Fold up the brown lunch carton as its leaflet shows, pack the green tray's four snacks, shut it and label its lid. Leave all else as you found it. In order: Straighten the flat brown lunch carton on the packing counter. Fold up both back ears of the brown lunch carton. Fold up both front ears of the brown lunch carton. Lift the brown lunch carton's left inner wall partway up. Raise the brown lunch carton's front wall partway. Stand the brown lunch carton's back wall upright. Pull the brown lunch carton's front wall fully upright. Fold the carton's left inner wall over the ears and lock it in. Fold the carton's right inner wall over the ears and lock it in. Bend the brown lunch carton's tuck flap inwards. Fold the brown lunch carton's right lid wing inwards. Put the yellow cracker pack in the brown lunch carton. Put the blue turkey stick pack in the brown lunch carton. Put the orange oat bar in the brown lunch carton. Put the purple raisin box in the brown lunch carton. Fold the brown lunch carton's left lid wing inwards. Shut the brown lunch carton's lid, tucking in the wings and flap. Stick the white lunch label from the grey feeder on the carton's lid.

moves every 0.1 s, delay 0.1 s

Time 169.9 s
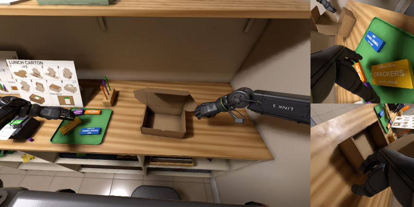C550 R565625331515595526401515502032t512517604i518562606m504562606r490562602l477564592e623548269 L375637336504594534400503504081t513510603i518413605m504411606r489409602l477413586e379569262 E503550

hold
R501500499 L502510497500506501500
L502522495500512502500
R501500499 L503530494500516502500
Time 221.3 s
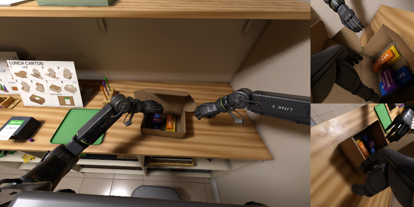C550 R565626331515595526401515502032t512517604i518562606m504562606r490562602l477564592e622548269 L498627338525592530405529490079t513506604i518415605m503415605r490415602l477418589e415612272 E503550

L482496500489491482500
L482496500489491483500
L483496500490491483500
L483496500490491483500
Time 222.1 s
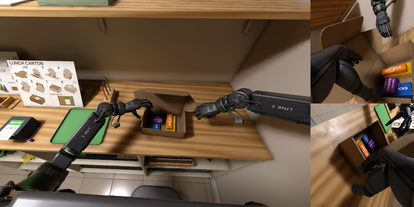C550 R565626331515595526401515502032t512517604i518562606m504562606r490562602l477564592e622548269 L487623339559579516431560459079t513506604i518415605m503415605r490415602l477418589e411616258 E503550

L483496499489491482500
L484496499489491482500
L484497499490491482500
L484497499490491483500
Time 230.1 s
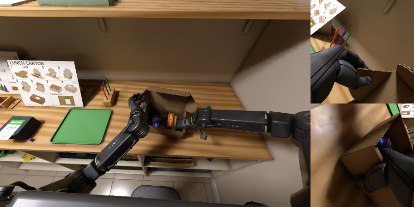C550 R542654330518595524402515514003t515532602i518548604m504547604r490546601l477547592e610570284 L484610353545526586589500454014t513474605i517448606m503447605r489448602l477447592e434625257 E503550

L506500488e511505486
L508500490e511504490
L510500492
L512500495
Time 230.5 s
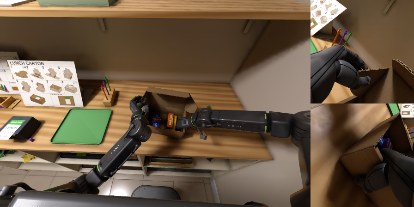C550 R542654330518595524402515514003t515532602i518548604m504547604r490546601l477547592e610570284 L487610349545526586589500454014t513474605i517448606m503447605r490449602l477446592e438627253 E503550

L512500497r500503499
L512500498r500502499
L510500499
L507500500r500501500
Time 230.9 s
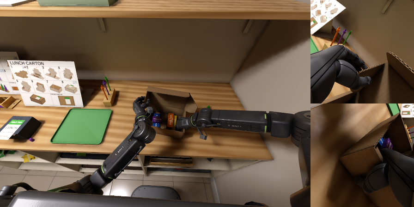C550 R542654330518595524402515514003t515532602i518548604m504547604r490546601l477547592e610570284 L491610348545526586589500454014t513474604i517447606m503447605r490450601l477446592e442627253 E503550

Lr500500501
L501500500i500502499r500499501
hold
Lr500498500
Rt503529484i499483493m500493497r500497499 L500500501500501500500t500503500i500499499m500497500r500495500l500497500
Rt501511496i500494498m500498499r500499500 L498500508500505500500t500509500i501492499m500492500r500490500l500491500
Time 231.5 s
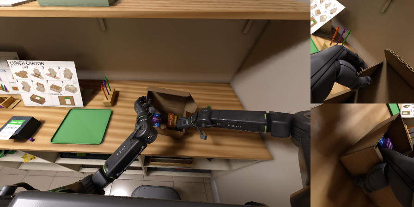C550 R542654330518595524402515514003t514532602i517548604m504547604r490546601l477547592e609570284 L492610349545526586589500454015t513474605i518446605m503447605r490448602l477445592e442627253 E503550

Rt500499500i501500500m500501500r500501500l500501500 L494500513500509500500t500514500i501485499m500486500r500489500l500487500
Rt501499500i502501500r500501500l500502500 L487497506500509500500t500515500i500481499m500485500r500487500l500487500
Rt500499499i501503500m500502500r500502500l500503500 L480495492500506500500t500511500i500484499m500488500r500488500e469496494
Rt500499499i501504501m500503500r500503500l500503500 L476493482502507502500i499495501m500494500r500491500
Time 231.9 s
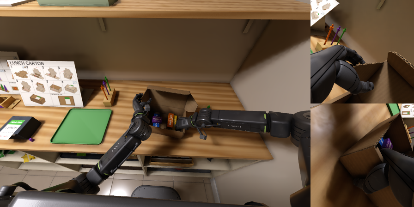C550 R542655330518595524402515514007t515529603i517548603m504548604r490547601l477548592e610570284 L488609350553526581584500446048t513489605i518427604m503431605r490432602l477431592e435626254 E503550

R502505499t500495500i501509502m500506501r500508500l500507500 L476493482505510505500i500502501m500498500r500494500l500497500
R502496499t499487501i501517502m500512501r500514500l500514500 L479494490508514507500m500501500r500498500l500497500
R502486498500501500500t498479501i501527501m500517501r500519501l499515501 L483497498509517509500m500501500r500501500
R500470495501504505500t498476501i501532500m500516501r500514501l499516500 L486499503509519509500i500501500
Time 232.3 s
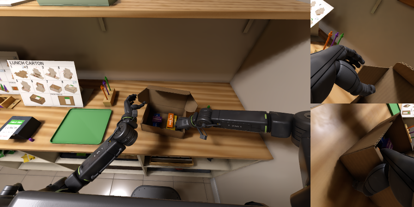C550 R542653330518595524402515514031t514518604i518562605m504560605r490560602l476561592e610569283 L481607346562524574574511434051t513492605i518429605m503429605r489428602l477427592e418621249 E503550

R500456491502507510500t499488501i500516500r499511500l501511499e521484480 L486499505510519509500e455473503
R501449487502509514500t499498500i500500501l501507499e525481473 L486498504510519509500
R504448486502510517500i500492501 L486498504510519509500
R511453487501507519500t500503500r500501500 L486499505510519509500
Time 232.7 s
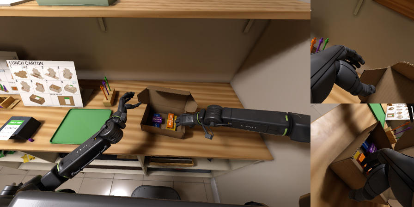C550 R542637326507597525403501524053t512507604i518574605m504570605r489571602l477573592e618564274 L477607347576524561555527421050t513492605i518429605m503429605r490429602l477427592e403612250 E503550

R519459489499505521500 L486499506510519509500
R526466492498502522500 L487499506509519509500
R531470494498501523500 L487499506509519509500
R533472495499500524500 L487498505509519509500
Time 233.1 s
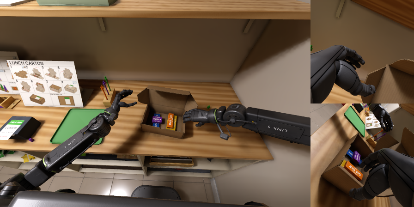C550 R549624323483596523407477528050t513508604i518571605m504570605r489571602l477573592e627560259 L472607349585527545532541415050t513492605i518429605m503429605r490429602l477427592e397606251 E503550

R533473496499500524500 L487498505510519509500
R531475499499499524500 L488498505510519509500
R528478503499499524500 L488499506510519509500
R523483510499500524500 L489498507510519509500
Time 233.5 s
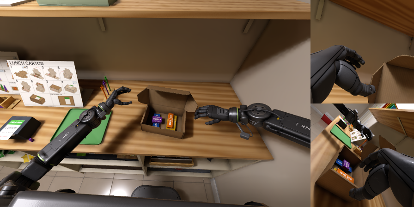C550 R559615323457588521417452528050t513508604i518571605m504570605r489571602l477573592e629561248 L468606351590533527506554416050t513492605i518429605m503429605r490429602l477427592e397606254 E503550

R518488517499500524500 L490498508510519509500
R512494526499500523500 L494497510510519507500e511500527
R508500532499500523500 L498497513511519506500
R504504537498500523500 L503496517511519504500
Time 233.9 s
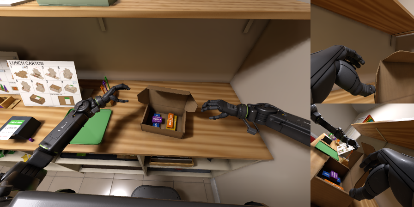C550 R564612331434572519433431529050t513508604i518571605m504570605r489571602l477573592e627567253 L466606354592539511482563425050t513492605i518429605m503429605r490429602l477427592e401606262 E503550

R502506537499500522500 L509495521512519503500
R500505526499500515500 L515494524512520501500
L519493527512520500500
L522492528512520499500
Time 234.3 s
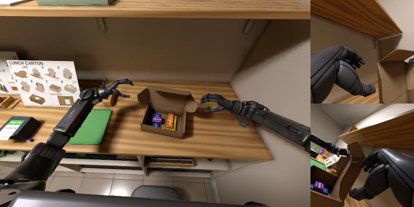C550 R564613340420558518448420530050t513508604i518571605m504570605r489571602l477573592e622575262 L470604362591540494464573442050t513492605i518429605m503429605r490429602l477427592e411604279 E503550

L524492527512519499500
L529493520510515499500e546465553
L534495512508511500500e534466539
L534497502504506500500e519481520
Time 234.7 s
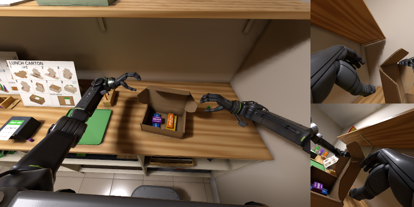C550 R564614340420558518448420530050t513508604i518571605m504570605r489571602l477573592e621575262 L480602370590540481456580460050t513492605i518429605m503429605r490429602l477427592e426593298 E503550

L530499496e509495507
L520499494
hold
hold
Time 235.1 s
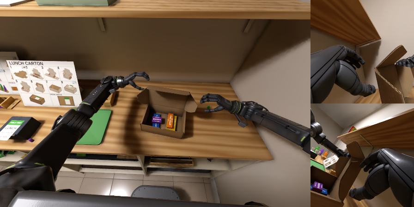C550 R564614340420558518448420530050t513508604i518571605m504570605r489571602l477573592e621575262 L488602369589540479455581462050t513492605i518429605m503429605r490429602l477427592e428592300 E503550

hold
hold
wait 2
R498498499
L498500497
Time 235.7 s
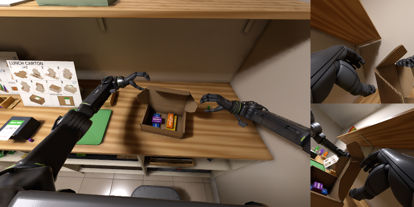C550 R564614340420558518448420530050t513508604i518571605m504570605r489571602l477573592e621575262 L489602369589540479455580462050t513492605i518429605m503429605r490429602l477427592e428592300 E503550

hold
L499499498
hold
hold
R491500501 L500498493508504499500
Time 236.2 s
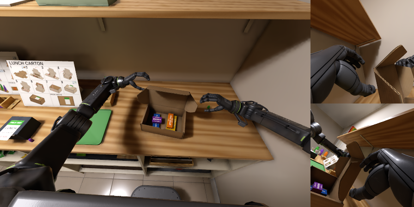C550 R564613340420558518448420530050t513508604i518571605m504570605r489571602l477573592e621575262 L488602369589540479455580462050t513492605i518429605m503429605r490429602l477427592e428592299 E503550

R483500504501500501500 L500497487514506497500
R479500504 L501497486513506497500
R480500503 L501499488507503499500
R484499500 L502499490503501504500e490499497
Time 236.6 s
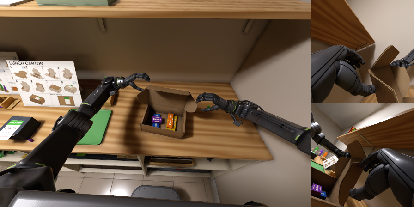C550 R558614342420557518449419529050t513508604i518571605m504570605r489571602l477573592e620576264 L489602365589541480455586475050t513492605i518429605m503429605r490429602l477427592e428593299 E503550

R486499499 L504500490502500508500e485498496
R487500498i499500500 L505501490502500509500
R487501499 L506502490502500507500
R488502499 L505503491500500502500
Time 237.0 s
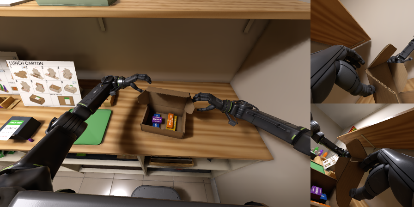C550 R553614342420557518449419529049t513508604i517570605m504570605r489571602l477573592e619577265 L491602363585550481447582478051t512492605i518429605m503429605r490429602l477427592e423593297 E503550

R489502499 L505504492499500497500
R490502499i500502500 L505504494498500492500
R491501499 L505504494498500490500t502499500
R493501499 L506504495
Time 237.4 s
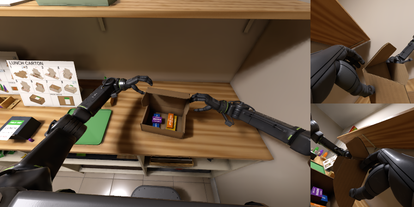C550 R550615342420557518449419529049t513508604i517570605m504570605r489571602l477573592e619578266 L492603361587544480452584476051t512493604i518429605m503429605r490429602l477427592e424595296 E503550

R494501499i501502500 L507504496499500496500
hold
Ri501502501 L504501497
R497501497502500499500i501503501m499502500 L502501495
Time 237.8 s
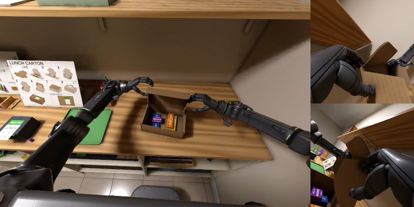C550 R549615342420557519449419529049t513508604i517570605m504569605r489571602l477573592e618579266 L494604360589542479454585476050t513492604i518429605m503429605r490429602l477427592e425596296 E503550

R497502494503500498500 L501502492500500500500
R496504490505500498500 L501503488501500503500
R495505486505500498500 L501504485502500507500
R495507484506500498500 L500505483
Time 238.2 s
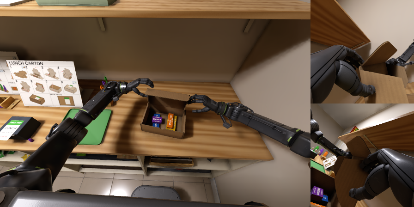C550 R548616339421557522448418525050t513508604i518571606m503571605r489571602l477573592e619579264 L494605357587545480451584476051t512493604i518429605m503429605r490429602l477427592e422597293 E503550

R495508483506499498500i500502499 L499506482501500504500
R495509484506499499500m501501500 L499508483502500507500
R496508486505499499500m501500500 L501508485503500513500t502498500
R497508488505500499500 L503508487504500518500
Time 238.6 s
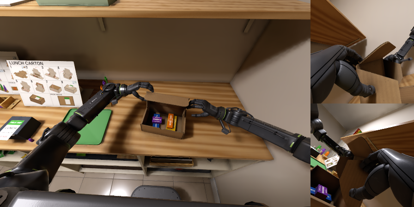C550 R547619335421556525447417520050t513508604i518571605m503570605r489571602l477573592e620580261 L493608352582554481443579479052t512493604i518427605m503429605r490429602l477427592e416598290 E503550

R497507489504500498500 L504508488504500520500i499504500
R497507490504500498500m500501501 L503507488504500518500
R497508490504500499500 L502508489504500515500
R497508491504500499500 L502508489504500513500i500503501
